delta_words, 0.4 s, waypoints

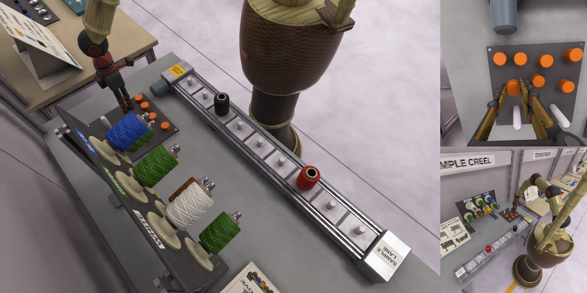R -391 759 640, -1 100 -1, 66 0 -75, 31. Base. Camera 820, -2 86 50, 100 2 0

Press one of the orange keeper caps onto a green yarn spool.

R right 88 up 85 near 56 tipnear 13 tipleft 24 close 13 B500500500
